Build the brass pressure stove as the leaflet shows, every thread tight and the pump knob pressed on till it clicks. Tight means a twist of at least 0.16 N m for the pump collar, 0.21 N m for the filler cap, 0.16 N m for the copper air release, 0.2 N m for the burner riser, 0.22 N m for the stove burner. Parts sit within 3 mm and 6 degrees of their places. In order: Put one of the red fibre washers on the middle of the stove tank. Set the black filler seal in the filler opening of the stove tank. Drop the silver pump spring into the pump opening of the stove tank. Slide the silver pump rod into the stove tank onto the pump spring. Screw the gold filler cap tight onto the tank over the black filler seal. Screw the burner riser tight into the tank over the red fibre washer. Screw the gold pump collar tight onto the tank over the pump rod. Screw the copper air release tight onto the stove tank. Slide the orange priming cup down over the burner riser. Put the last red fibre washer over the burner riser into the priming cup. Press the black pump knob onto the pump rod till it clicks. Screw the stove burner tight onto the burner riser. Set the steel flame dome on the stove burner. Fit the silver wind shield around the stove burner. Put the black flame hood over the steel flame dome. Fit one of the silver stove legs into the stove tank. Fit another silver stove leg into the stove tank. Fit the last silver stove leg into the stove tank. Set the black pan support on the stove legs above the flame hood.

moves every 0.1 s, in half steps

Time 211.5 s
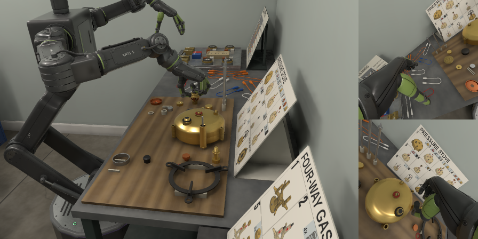C528 R508607490507600499599493508012t518528607i517566608m506543574r490540566l479540559e419565444 L487577606499600499402499519096t515512623i521394624m504394625r487393622l472396602e441551682

R479480610499448504500e536492516
R491486610500446503500e548498524
R505490612500446503500e563500535
R518492609500446503500e575500545
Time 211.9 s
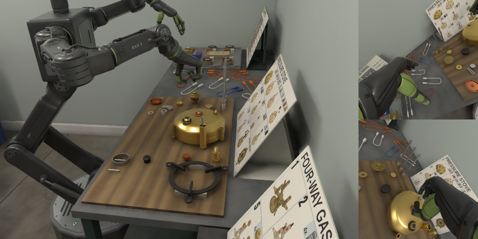C528 R506604513504600501589496546012t518528607i517566608m506543574r490540566l478539560e429564449 L487577606499600499402499519096t515512623i521394624m504394625r487393622l472396602e441551682

R532494609499446501500e581502559
R543498605499446501500e585502570
R551504599499448501500
R556508593499450501500
